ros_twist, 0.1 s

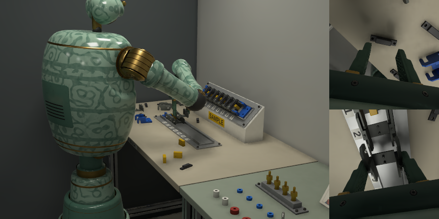R 479 -76 77, 1 0 -100, 92 -40 0, 57. L 409 268 61, -1 1 -100, 27 -96 -2, 45. Base. Camera -1149 -1551 727, 69 67 -28, 70 -72 0

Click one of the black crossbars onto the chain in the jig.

right_twist: {linear: {x: 0.002, y: 0.000, z: -0.059}, angular: {x: 0.01, y: 0.01, z: -0.04}}
right_gripper: {position: 0.047}
left_twist: {linear: {x: 0.008, y: -0.002, z: -0.095}, angular: {x: 0.00, y: 0.00, z: 0.00}}
left_gripper: {position: 0.045}
cmd_vel: {linear: {x: 0.000, y: 0.000}, angular: {z: 0.00}}
